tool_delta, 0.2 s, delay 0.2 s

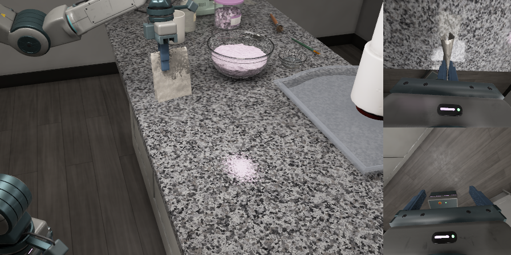R -272 651 407, 0 100 0, -29 0 -96, 110. L -63 502 961, 5 99 -15, 34 -16 -93, 3. Camera 1528, 1 59 81, 100 -2 0

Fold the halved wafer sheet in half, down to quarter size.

R500500500500500500500 L500504498492500500503
